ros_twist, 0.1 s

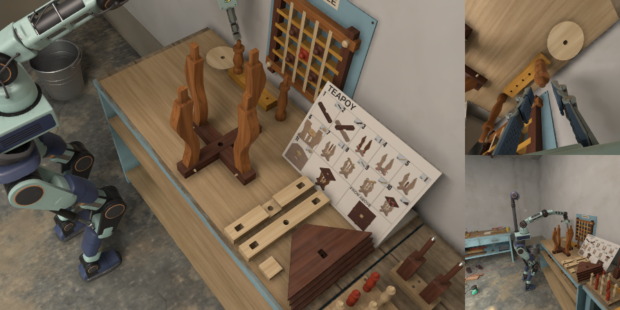R 754 -119 238, 19 -12 -97, 49 87 -1, 40. Base. Camera -38 -1112 1247, 37 46 -81, 79 -61 1

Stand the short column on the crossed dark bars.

twist: {linear: {x: 0.000, y: 0.000, z: 0.000}, angular: {x: 0.00, y: 0.00, z: 0.00}}
gripper: {position: 0.040}
cmd_vel: {linear: {x: 0.000, y: 0.000}, angular: {z: 0.00}}
